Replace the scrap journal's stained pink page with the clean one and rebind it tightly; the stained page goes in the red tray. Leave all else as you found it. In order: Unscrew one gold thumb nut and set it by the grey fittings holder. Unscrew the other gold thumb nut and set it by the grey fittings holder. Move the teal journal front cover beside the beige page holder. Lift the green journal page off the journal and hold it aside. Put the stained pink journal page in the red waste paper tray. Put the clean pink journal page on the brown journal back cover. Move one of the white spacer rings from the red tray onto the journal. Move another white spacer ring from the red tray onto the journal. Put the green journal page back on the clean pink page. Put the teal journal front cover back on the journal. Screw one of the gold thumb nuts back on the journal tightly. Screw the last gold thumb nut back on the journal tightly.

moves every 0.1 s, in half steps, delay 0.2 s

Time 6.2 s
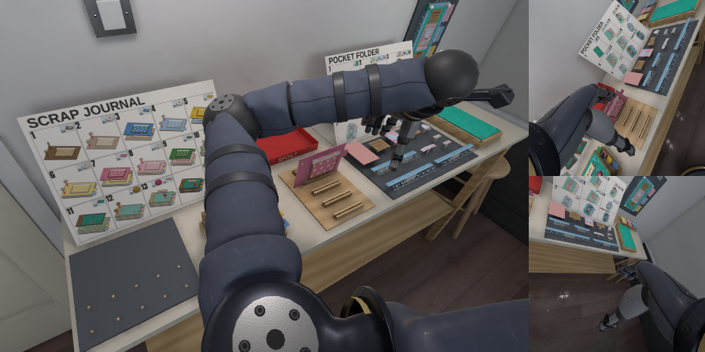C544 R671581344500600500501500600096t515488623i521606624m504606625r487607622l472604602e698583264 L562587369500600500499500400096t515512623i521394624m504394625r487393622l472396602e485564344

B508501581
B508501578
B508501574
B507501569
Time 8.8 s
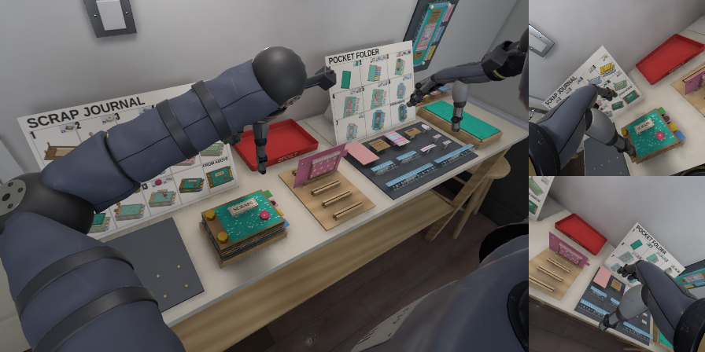C544 R603581394500600500450500587096t515488623i521606624m504606625r487607622l472604602e667583339 L497587360500600500550500413096t515512623i524395624m506394625r489460570l478462566e443564299

Ri499500500m500495500r500499500 Lr500500498l501500498
Ri497500500m500471496r500482501l500495503 Ll501500498
Ri495500500m501446477r501452490l503467506
Ri495500500m502447460r502437461l507440489
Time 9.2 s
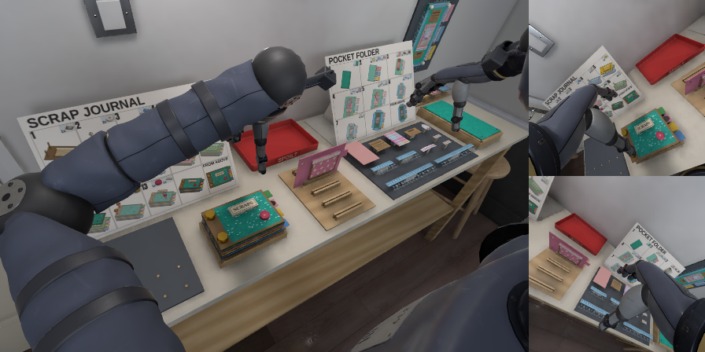C544 R603581394500600500450500587096t515488623i521606624m504603625r487606622l472604602e667583339 L497587360500600500550500413096t515512623i524395624m506394625r490460566l479461561e443564299

Rm502468455r502455449l507442460
Rr501481459l502470454
Rm500499489r501498483l500494469
Rm500499496l501501489
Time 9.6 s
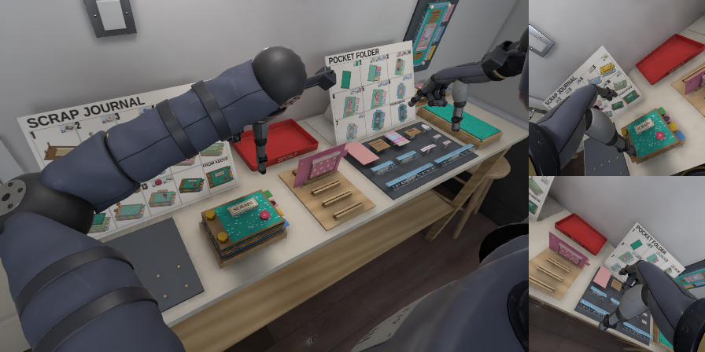C544 R603581394500600500450500587072t515488623i515605624m506544581r489540579l478539580e667583339 L497587360500600500550500413096t515512623i524395624m506394625r490460566l479461559e443564299

Rr500501495l501500496
hold
Rr500500498
Rr500500499
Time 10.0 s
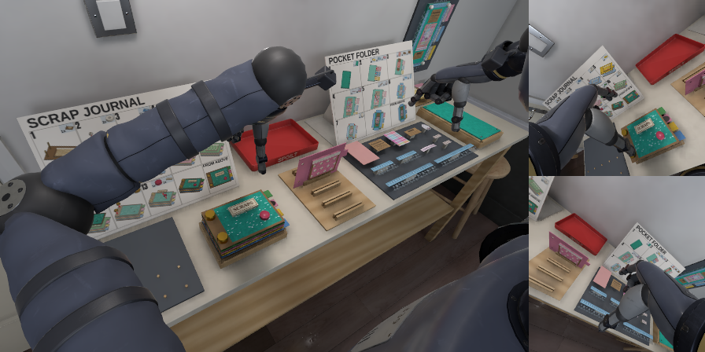C544 R603581394500600500450500587072t515488623i515605624m506543574r490540568l479539560e667583339 L497587360500600500550500413096t515512623i524395624m506394625r490460566l479461559e443564299

R498500500t500505502i500490502 L500500500500502500500t500495501i500508501m500505500
R486504498500498500500t500512501i500483498 L498502498500510500500t500488501i500515501m500512500e489490489
R472508497500494500500t500511501i500484497 L497508494500524500500i500514500m500512500e475482473
R448514494500488500500t500511499i500487489 L493514487500542500500t500487500i500511500m500512500
R429520491500484500500t500509495i501488485 L490518485500558500500t500487500i500512500m500512500
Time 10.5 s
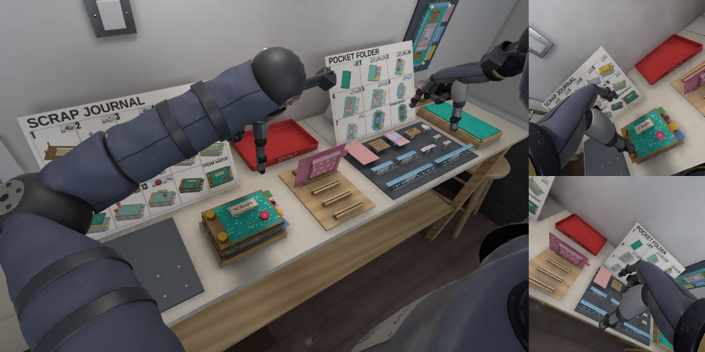C544 R601582394500600500449500586056t515496625i515591624m506543574r490540566l479539560e667581340 L497587360500600500545500411085t515504624i524406626m506402625r490460566l479461559e441562297

R410524491500480500500t500512488i501489487 L488522482500572498500t500486500i500513500m500512500
R402528490500478500500t501512484i501495493 L486526480500580498500t500487500i500512500m500512500
R399530488502476502500t500510487i500498498 L487526478500582500500t500489500i500505500m500512500
R401530488502476502500t500504499i501495499e463376522 L487526478500584500500t500497500i500504500m500505500
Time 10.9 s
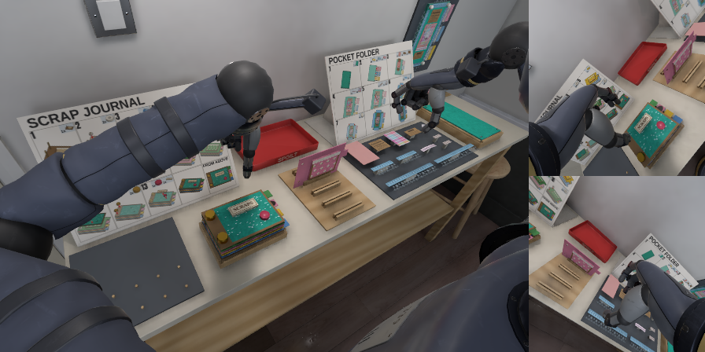C544 R586586392501600500438501579034t516510617i516576608m506543574r490540566l479539560e667564342 L495592357500600500501500400055t515489624i524421625m506417625r490460566l479461559e432569285

R410526491500480502500t500509502i502487496m500500498r500500498l500501498e452396528 L488526480500584498500t500498500m500505500
R422522493500482502500t500503498i500499500m500501500r501500500l501500500 L488526482500582498500t500501500i500501500m500501500
R442518495500486502500t500500495r500500501 L488526482500582500500t501489498i499506499m500507498r500500499l500499499
R464510496r500500501l500500501 L488526482500584500500t500498500i500501500m500501500r500500501l500499500
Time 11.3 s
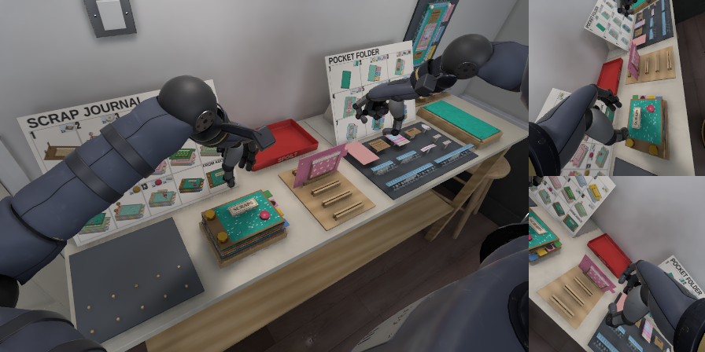C544 R566592390501600500427501568020t516520611i518567605m506543573r490540565l478539559e658541347 L493597352500600500443500418041t515482624i524426625m506425625r490460566l479461559e428577277

R484504498502496504500t500500499i500502501m500500501 L492524483500584500500t500489498i499506499m500506499r500500499l500500499
Ri500501500 L492522485500584500500t499503501i500497501m500497501r500500501l500500501
L492520487500584500500
L492520487500584500500
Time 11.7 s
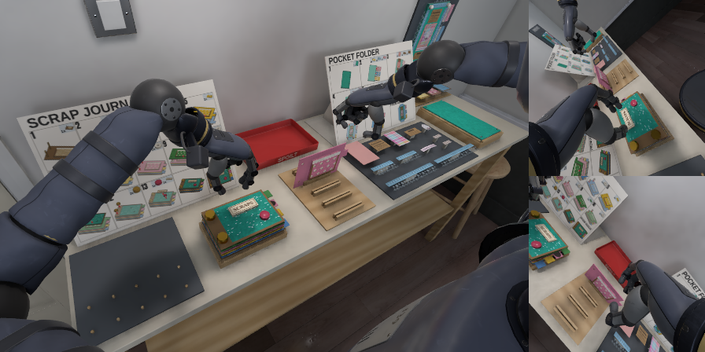C544 R559594389500600500423500564024t516519607i517573608m506544574r490540566l478539559e654537349 L490602348500600500406500465030t515475623i523431625m506430625r490460565l479461559e430582280

L492522487500584500500m500499500e529498544
L493522487500584502500e529488544
L493520487500582502500e523464541
L493520487500582502500e518442534
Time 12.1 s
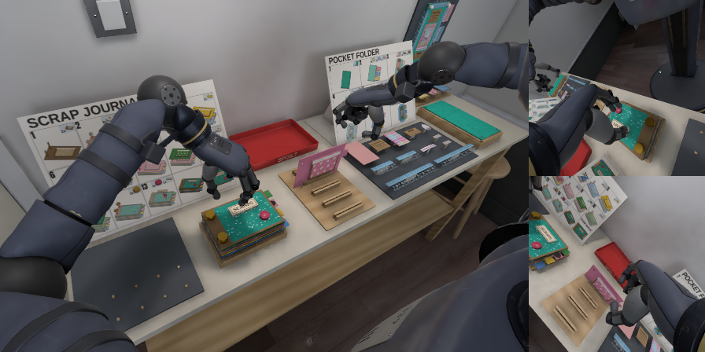C544 R559594389500600500423500564023t516520607i517574607m506544574r490540566l478539559e654537349 L488607346501600501404500526038t515479624i523427626m506427625r490460566l478461560e436582289

L492520487500582502500e520432535
L492520487500584500500e524430535
L492520487500584500500e527430529
L493520487500582500500e531426528
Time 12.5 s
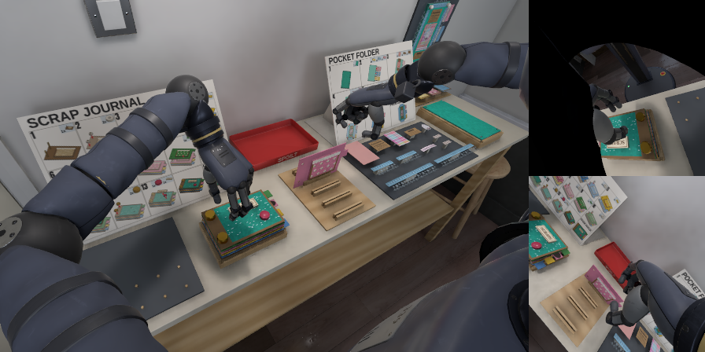C544 R559594389500600500423500564023t516520607i517574607m506544574r490540566l478539559e654538349 L487612343500600500436500577038t515479624i523427626m506427625r490460566l478461560e440569296

L493520487500582500500e533428524
L493522487500582500500e534436520
L493524489500578500500e534444518
L495528491500570502500e528464516
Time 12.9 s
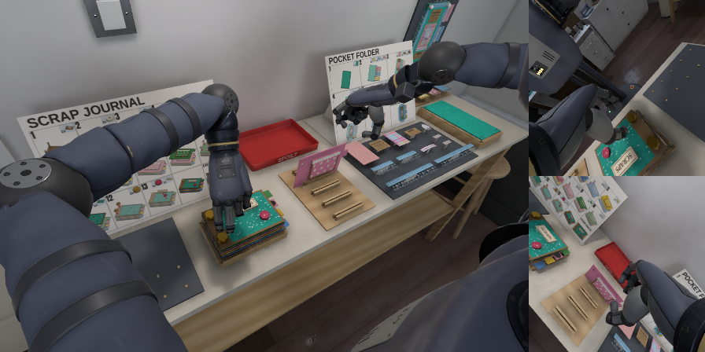C544 R559594389500600500423500564023t516520607i517574607m506544574r490540566l478539559e654537349 L485616340500600501492500600038t515479624i523427626m506427625r490460566l478461560e447555301

L497530496500558500500e517492512
L498530498500546500500e509506509
L498522498500532500500e507504507
L500514498500520500500e505502505
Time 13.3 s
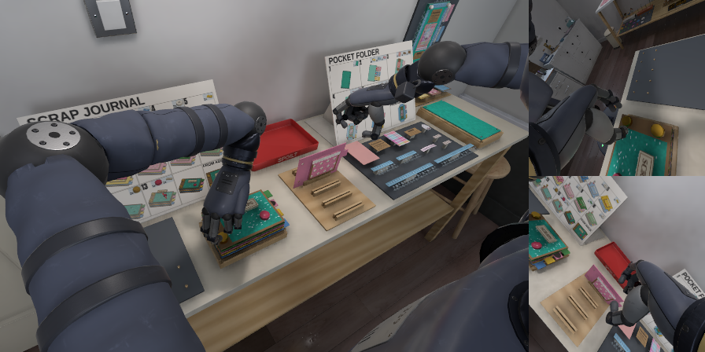C544 R559594389500600500423500564023t516520607i517574607m506544574r490540566l478539559e654537349 L484622339500600500540500592038t515479624i523427626m506427625r490460566l478461560e451551304

L502506500e502504502
hold
L500500500
hold
